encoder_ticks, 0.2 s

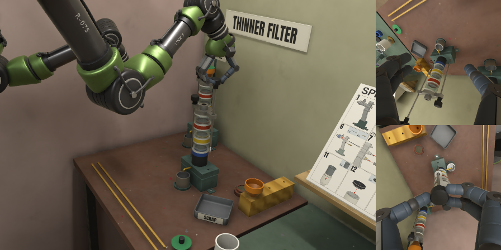R joints -18 24 100 -17 -88 -157, 620 -78 382, -1 1 -100, -99 17 1, 21, tips 0 -19 130, 12 19 131, -12 18 131. L joints -18 -11 126 -22 -91 -95, 445 100 288, 23 -40 -89, 47 84 -26, 90, tips 0 54 146, 12 -53 147, -12 -53 147. Torso joints 827. Base. Camera -16 -846 695, 52 74 -42, 83 -55 5
1844,2326,3188,1855,1043,261,21,0,-19,130,12,19,131,-12,18,131,1841,1925,3483,1799,1012,964,90,0,54,146,12,-53,147,-12,-53,147,827,0,0,2048

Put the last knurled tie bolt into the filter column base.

1845,2291,3146,1856,1120,284,6,0,-16,128,12,17,130,-12,15,129,1841,1925,3483,1799,1013,964,90,0,54,146,12,-53,147,-12,-53,147,827,0,0,2048
